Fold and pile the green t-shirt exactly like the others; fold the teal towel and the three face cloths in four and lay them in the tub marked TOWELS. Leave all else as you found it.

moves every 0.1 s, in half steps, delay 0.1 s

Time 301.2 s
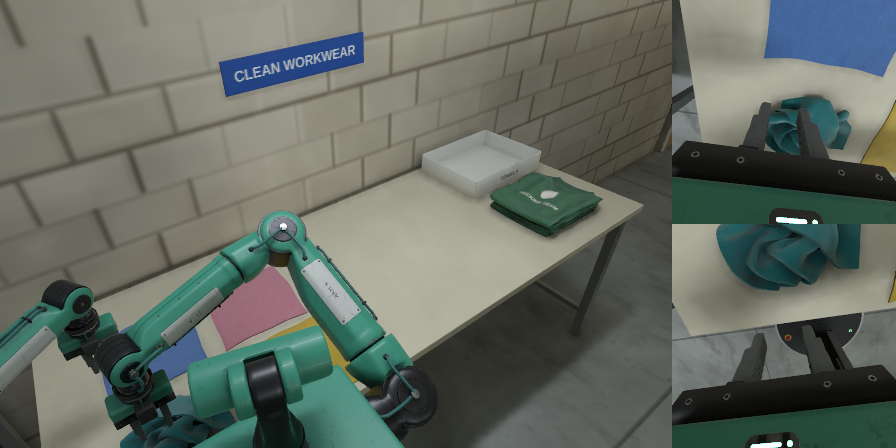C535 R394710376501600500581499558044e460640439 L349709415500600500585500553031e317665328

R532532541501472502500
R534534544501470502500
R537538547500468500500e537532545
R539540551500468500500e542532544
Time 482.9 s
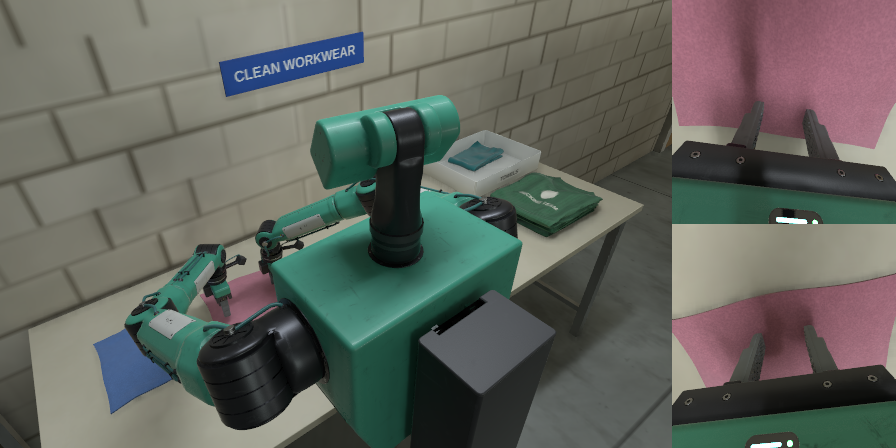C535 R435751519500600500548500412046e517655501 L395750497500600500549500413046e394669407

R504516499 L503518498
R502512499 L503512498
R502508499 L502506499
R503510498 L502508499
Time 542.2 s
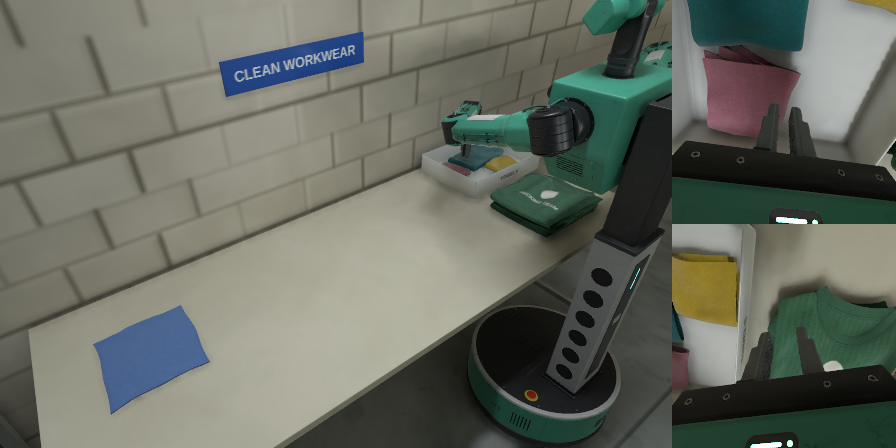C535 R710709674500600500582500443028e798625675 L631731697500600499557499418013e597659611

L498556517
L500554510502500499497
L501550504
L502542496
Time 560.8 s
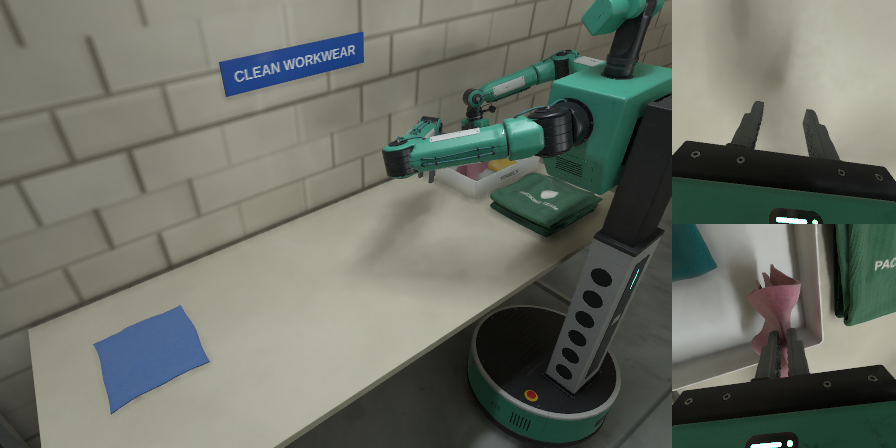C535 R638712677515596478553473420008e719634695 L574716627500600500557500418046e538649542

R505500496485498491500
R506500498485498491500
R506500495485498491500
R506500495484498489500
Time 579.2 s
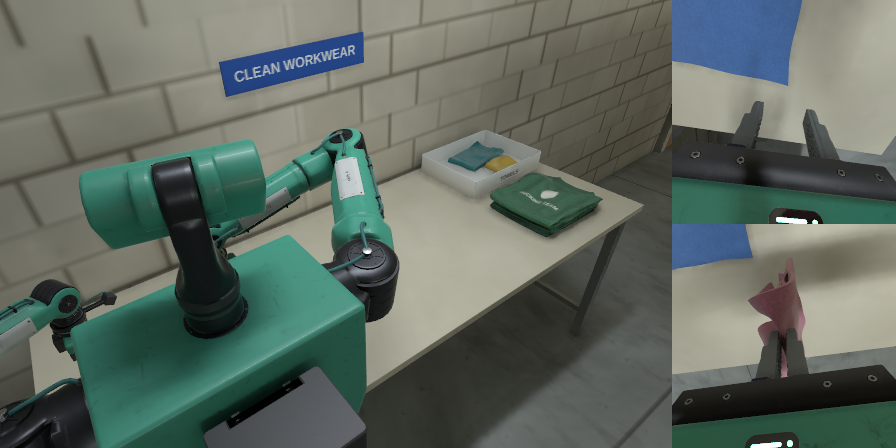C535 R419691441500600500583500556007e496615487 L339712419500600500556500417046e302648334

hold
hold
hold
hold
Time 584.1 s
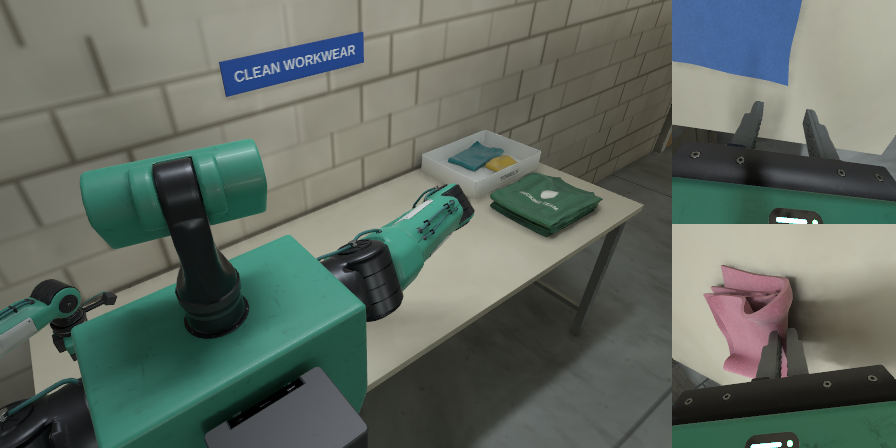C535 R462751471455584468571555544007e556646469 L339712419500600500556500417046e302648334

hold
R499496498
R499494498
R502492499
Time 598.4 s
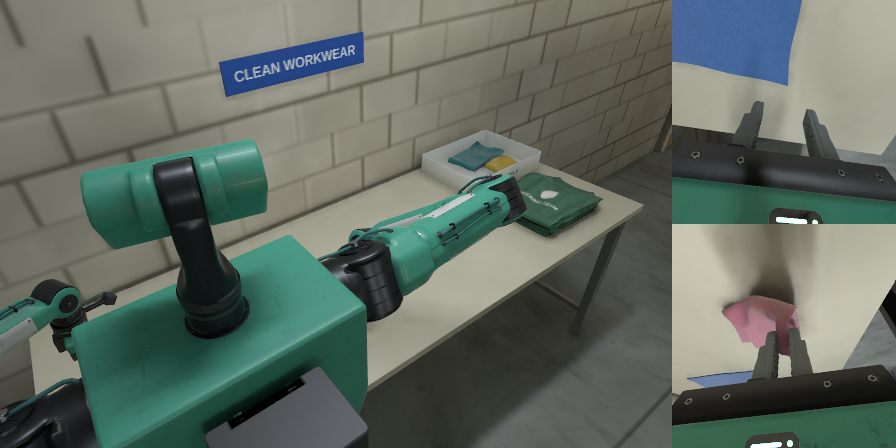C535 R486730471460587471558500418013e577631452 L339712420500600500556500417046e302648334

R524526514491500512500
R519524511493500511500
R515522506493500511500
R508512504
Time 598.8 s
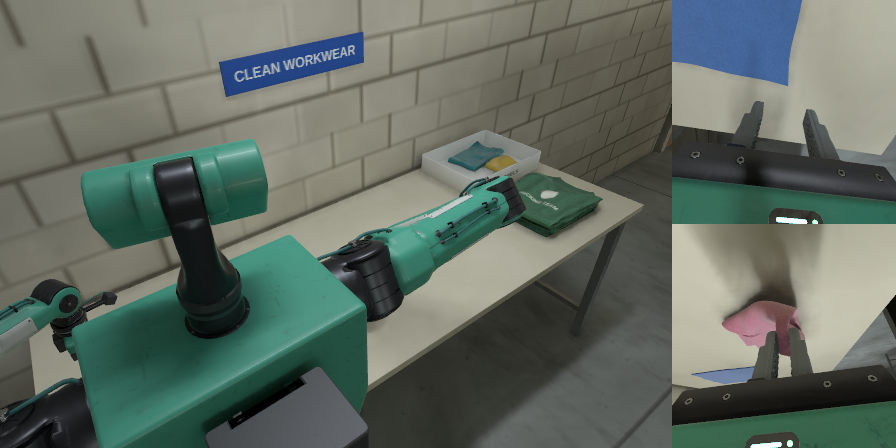C535 R491736475452581466558500418013e577633453 L339712420500600500556500417046e302648334

hold
R500498497
hold
hold
hold
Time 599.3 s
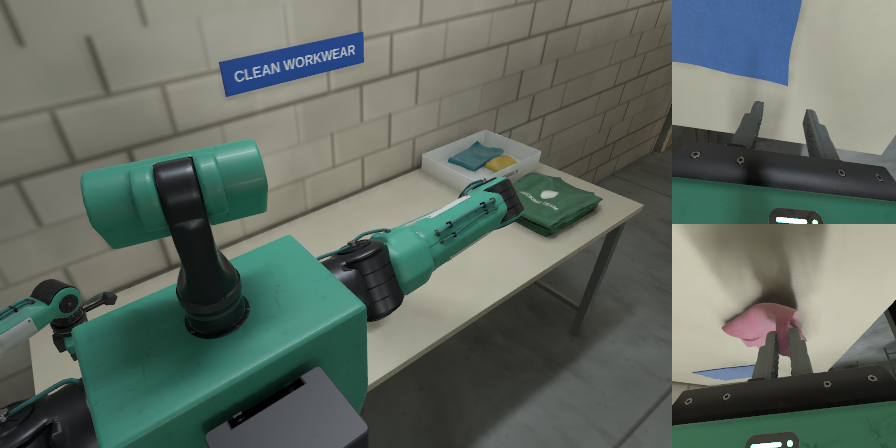C535 R492738475450579465558500418013e576634453 L339712420500600500556500417046e302648334

R495482496498500501504
R492466496
R489454496498498504504
R488450494498498504500
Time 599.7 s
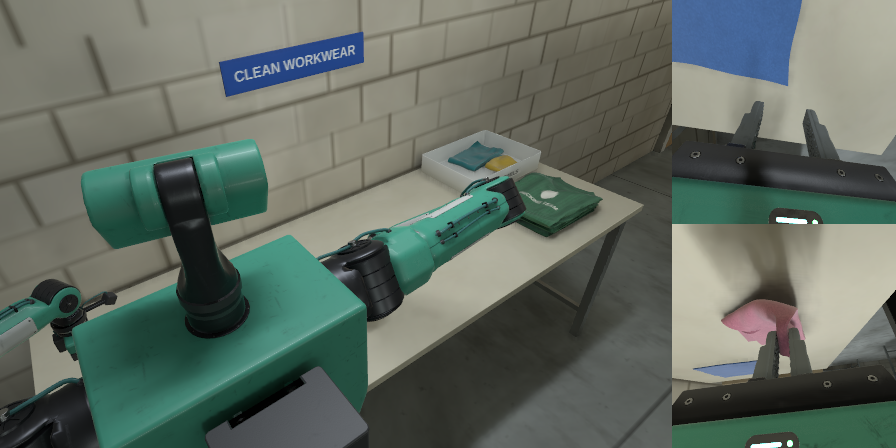C535 R491733475449578464558500418012e577633452 L339712420500600500556500417046e302648334

R486444495498500504500
R484442495496500505500
R481438495496500505500
R477436493496500505500
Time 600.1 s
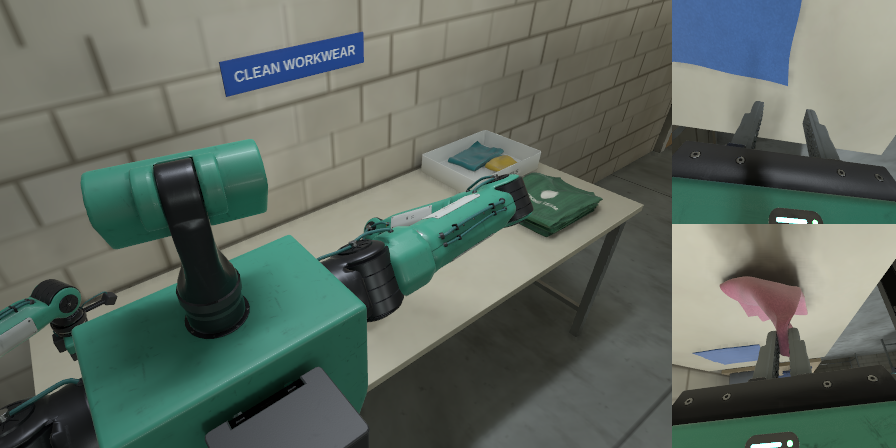C535 R488722475447576462558500419012e580630450 L339712420500600500556500417046e302648334

R472432494496500505500
R469432493495500506500
R465432491495500506500
R463432491495500506500
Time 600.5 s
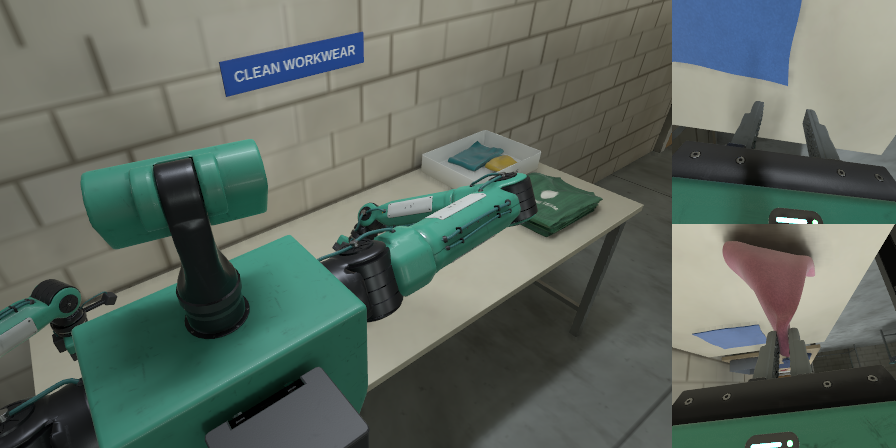C535 R482708474444572460558500419012e581628448 L339712420500600500556500417046e302648334

R461432492496500505500
R459432493496500505500
R458434497496500505500
R456438502496500505500
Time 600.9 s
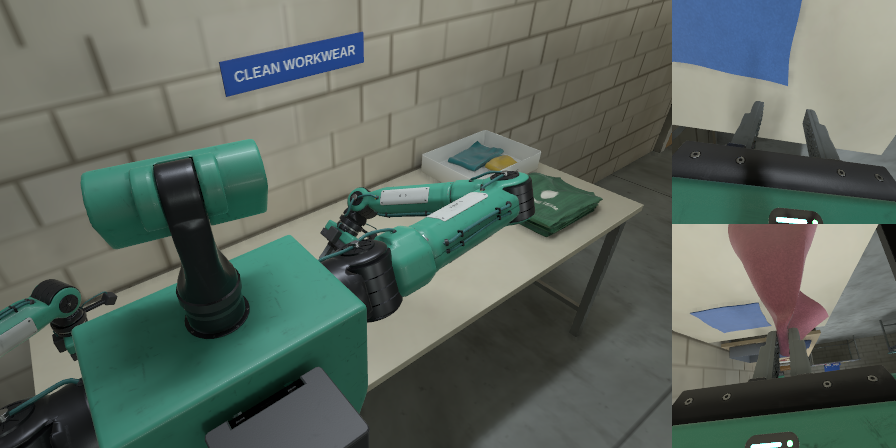C535 R474694473441569458558500418012e581627448 L339712420500600500556500417046e302648334

R454446506498500504500
R452450510498500504500
R453454514e470502536
R455460514e468498537
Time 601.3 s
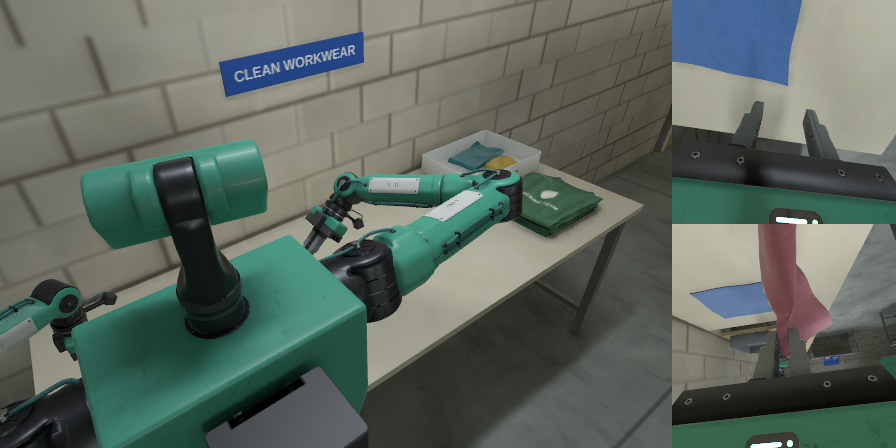C535 R464683475440567457558500419012e577629453 L339712420500600500556500417046e302648334

R457464513
R461468512
R466472511
R470476510
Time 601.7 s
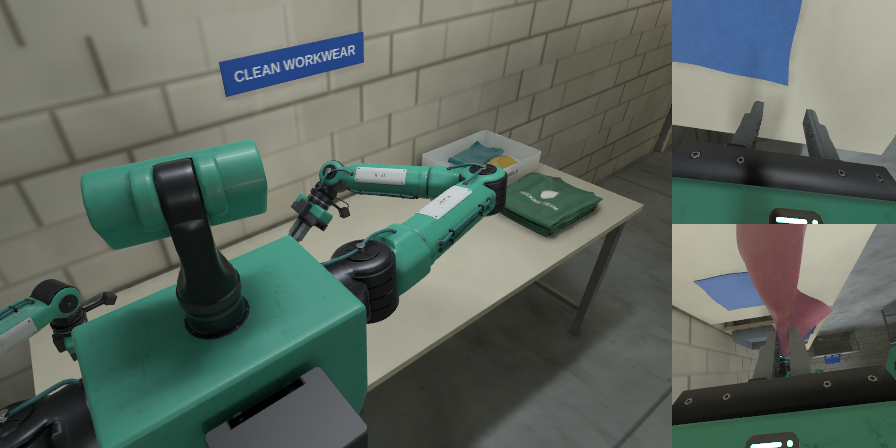C535 R455676479440567457558499419012e571628459 L339712420500600500556500417046e302648334

R482484506
hold
hold
hold
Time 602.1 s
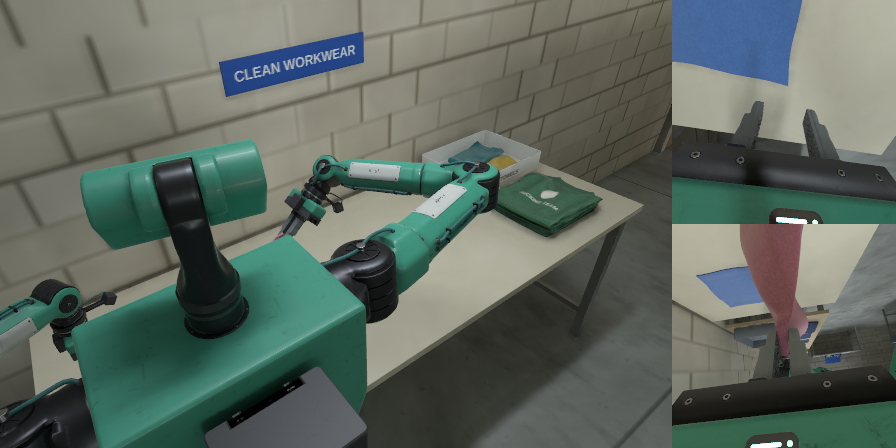C535 R452673480440567457558500419012e568628462 L339712420500600500556500417046e302648334

hold
hold
hold
hold
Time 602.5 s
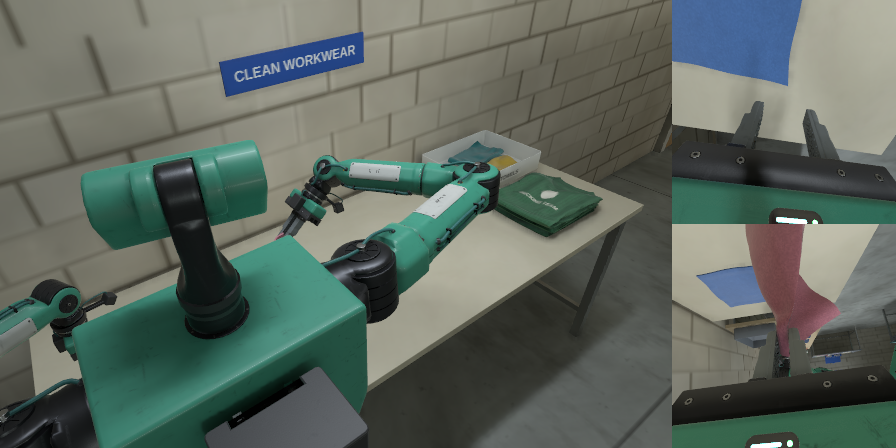C535 R452673480440567457558500418012e568628462 L339712420500600500556500417046e302648334

hold
hold
hold
hold
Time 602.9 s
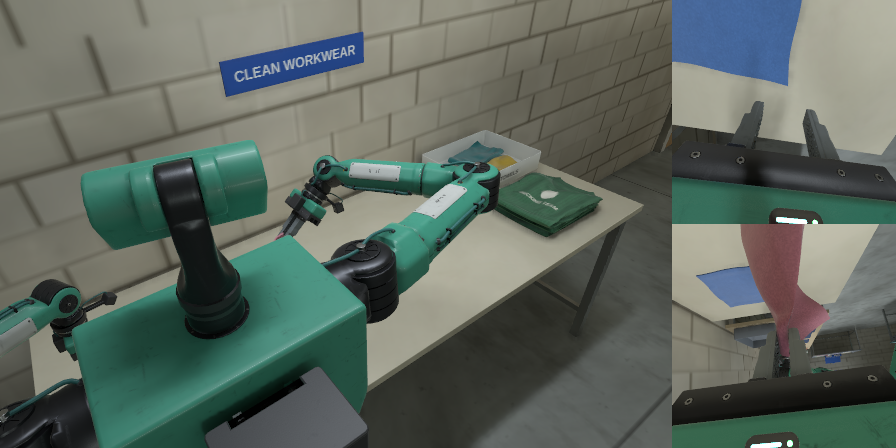C535 R452673480440567457558500419012e568628462 L339712420500600500556500417046e302648334

hold
hold
hold
hold
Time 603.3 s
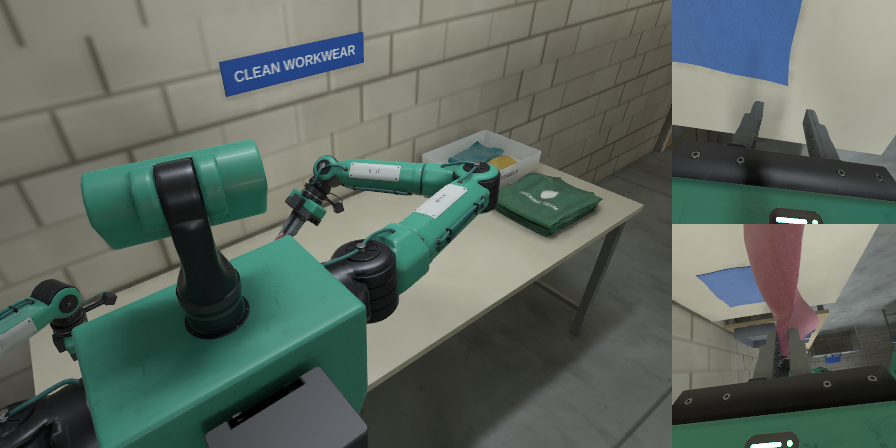C535 R452673480440567457558500419012e568628462 L339712420500600500556500417046e302648334

hold
hold
hold
hold
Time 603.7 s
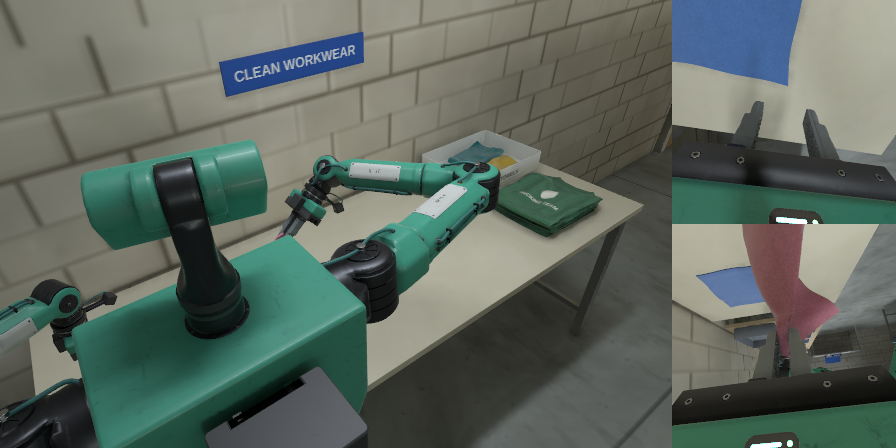C535 R452673480440567457558500419012e568628462 L339712420500600500556500417046e302648334

hold
hold
hold
hold
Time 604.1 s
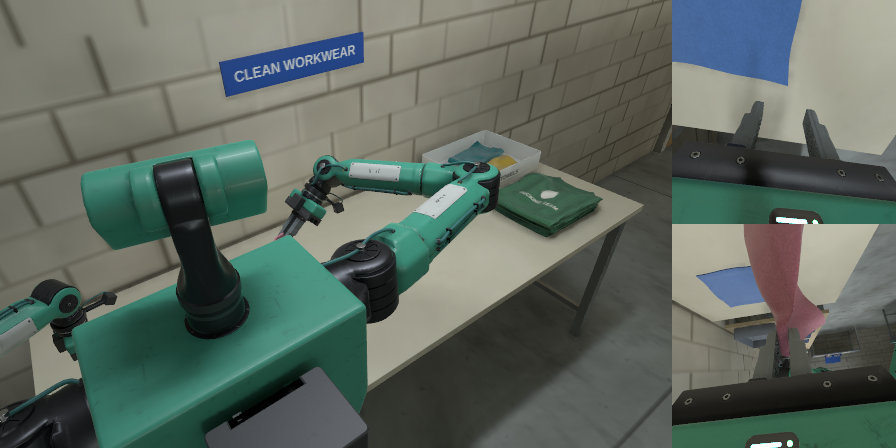C535 R452673480440567457558500419012e568628462 L339712420500600500556500417046e302648334

hold
hold
hold
hold
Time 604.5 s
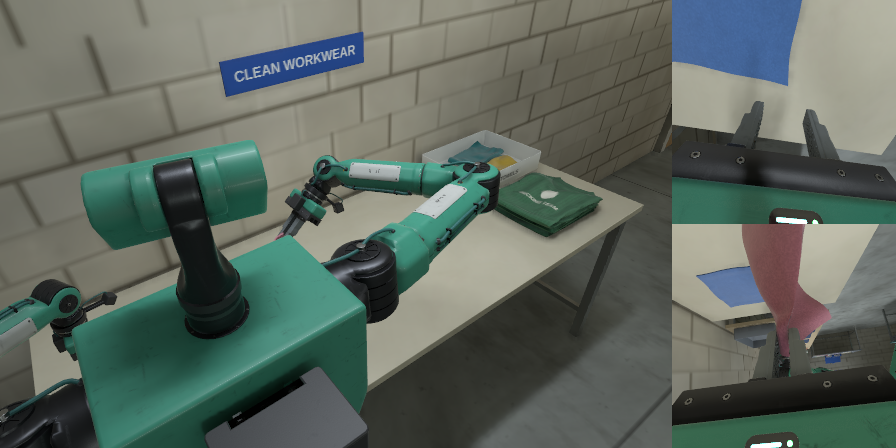C535 R452673480440567457558500418012e568628462 L339712420500600500556500417046e302648334

hold
hold
hold
hold
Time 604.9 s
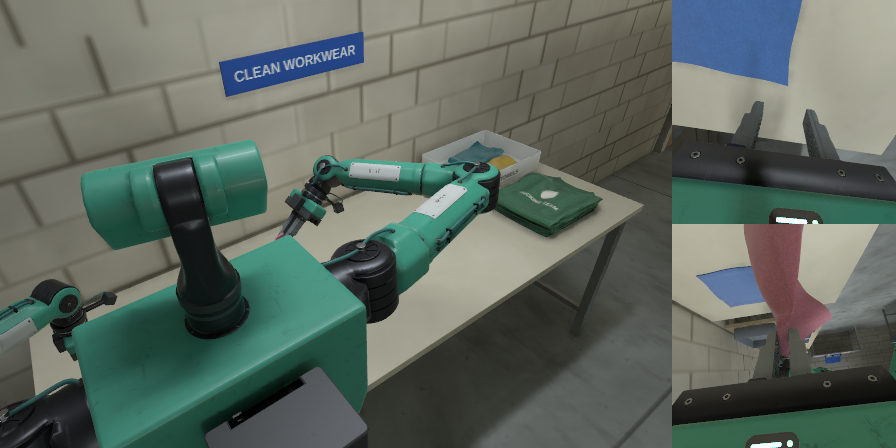C535 R452673480440567457558500419012e568628462 L339712420500600500556500417046e302648334

hold
hold
hold
hold
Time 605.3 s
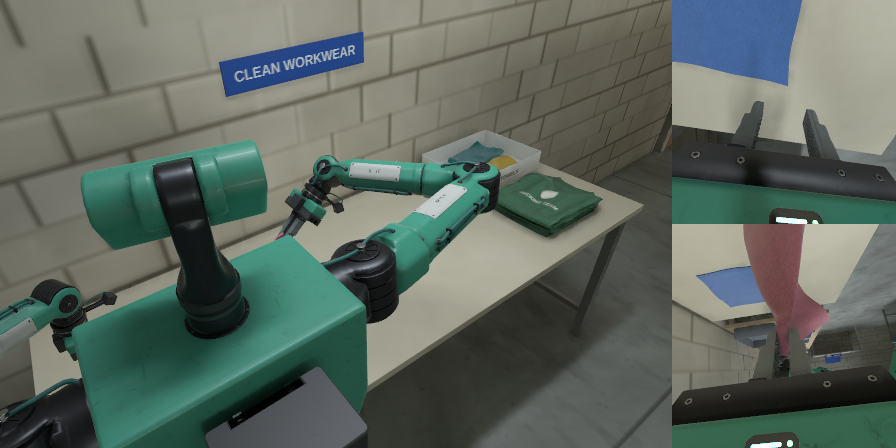C535 R452673480440567457558500419012e568628462 L339712420500600500556500417046e302648334

hold
hold
hold
hold
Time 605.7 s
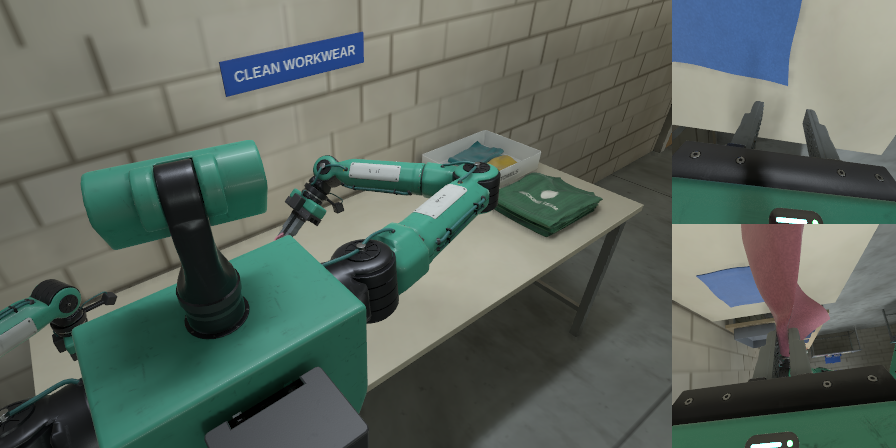C535 R452673480440567457558500419012e568628462 L339712420500600500556500417046e302648334

hold
hold
hold
hold
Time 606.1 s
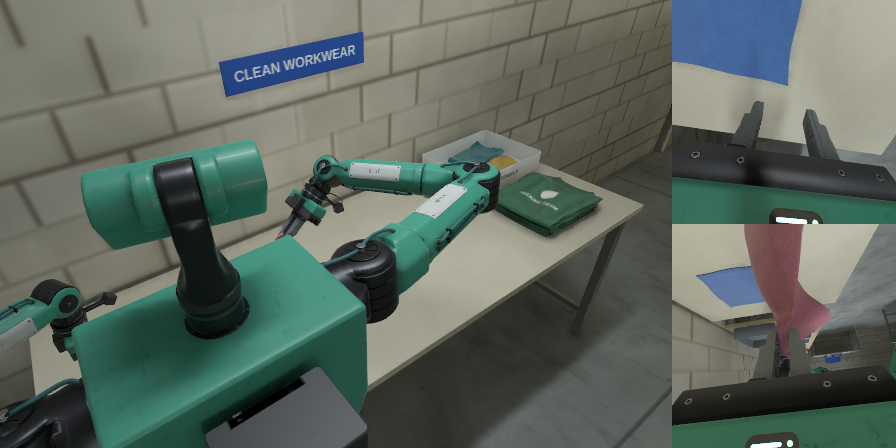C535 R452673480440567457558500419012e568628462 L339712420500600500556500417046e302648334

hold
hold
hold
hold
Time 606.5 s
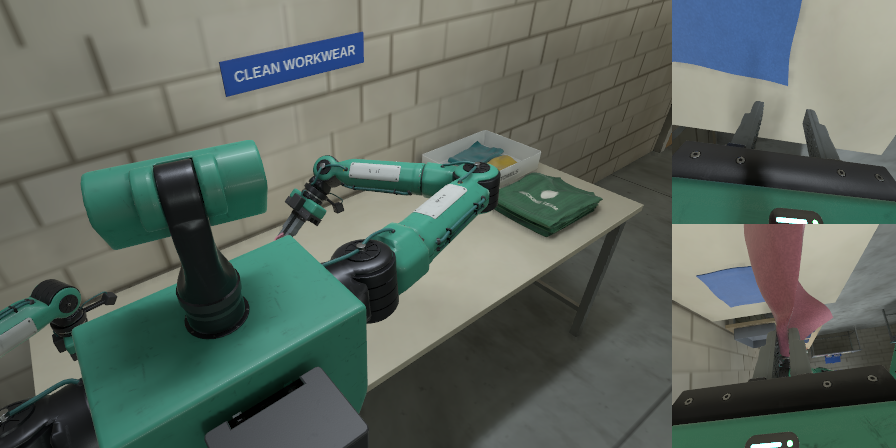C535 R452673480440567457558500419012e568628462 L339712420500600500556500417046e302648334

hold
hold
hold
hold
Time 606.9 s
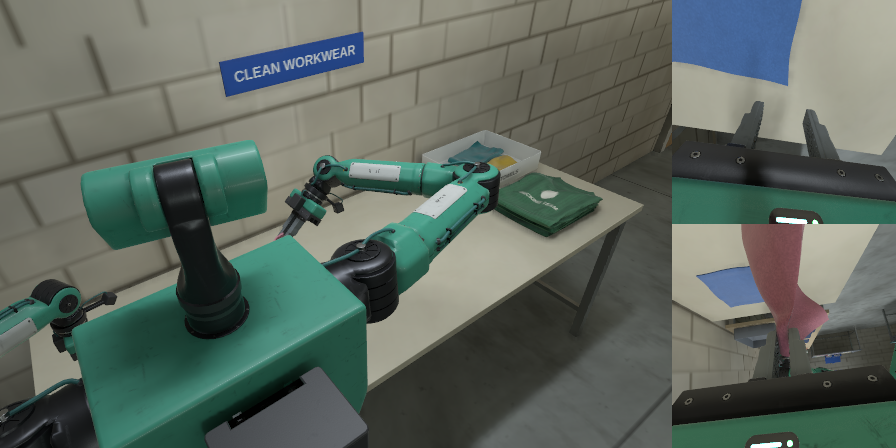C535 R452673480440567457558500419012e568628462 L339712420500600500556500417046e302648334

hold
hold
hold
hold
hold
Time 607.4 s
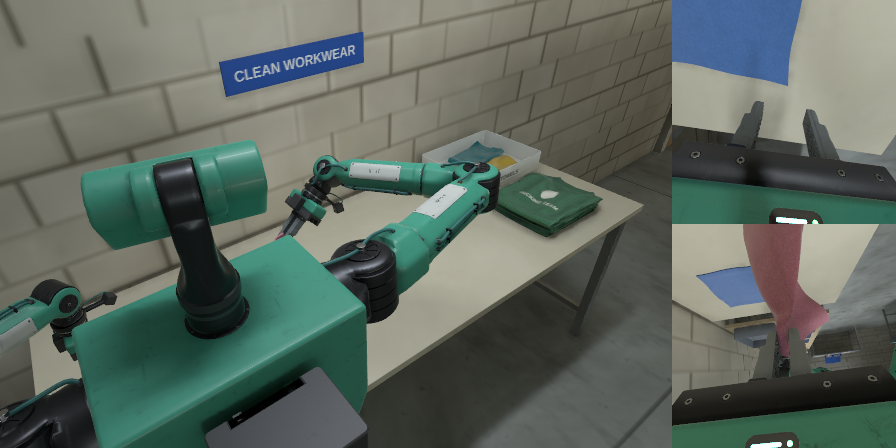C535 R452673480440567457558500419012e568628462 L339712420500600500556500417046e302648334

hold
hold
hold
hold
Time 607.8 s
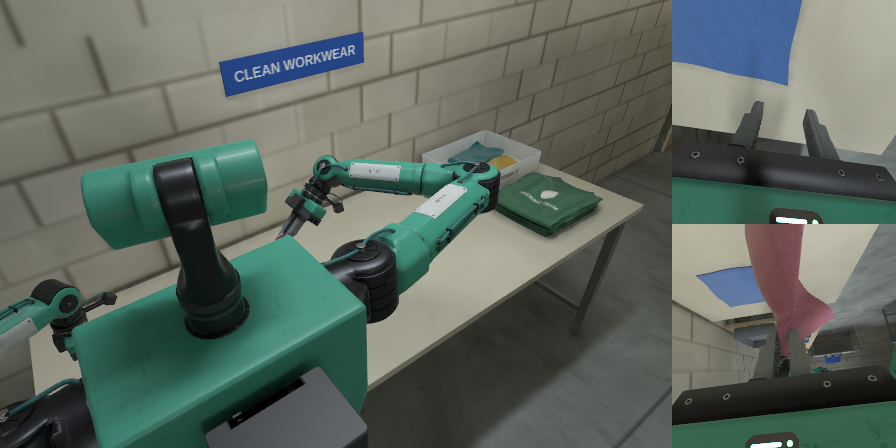C535 R452673480440567457558500419012e568628462 L339712420500600500556500417046e302648334

hold
R493498478
R486496455
R480494442
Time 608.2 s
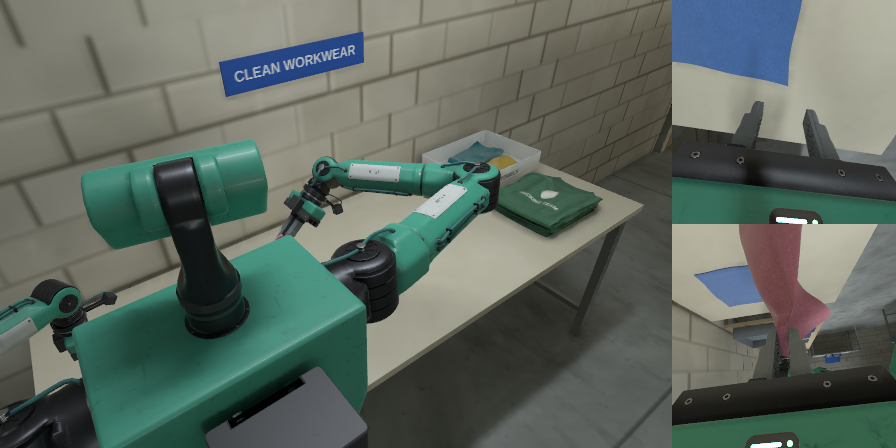C535 R451673478440567457558500418012e568628462 L339712420500600500556500417046e302648334

R478494436
R476494427
R474494421
R473496417
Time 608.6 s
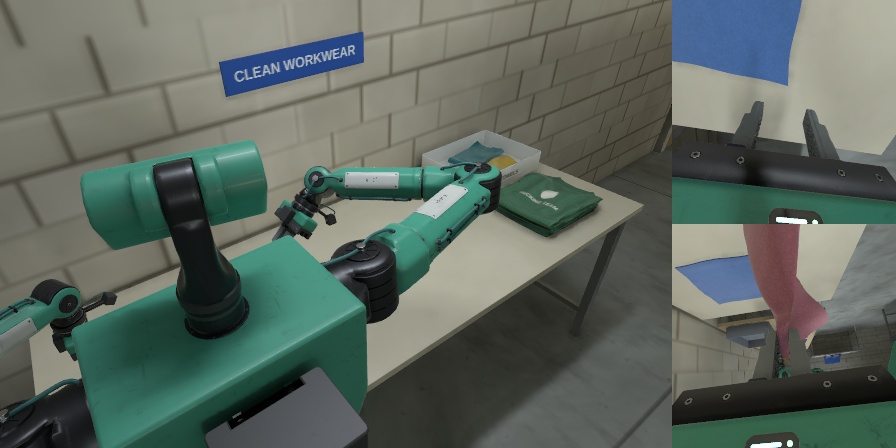C535 R446673464440567457558500418012e568629462 L339712420500600500556500417046e302648334

R474496414498498501500
R478498416
R480500419
R483500422497500500500
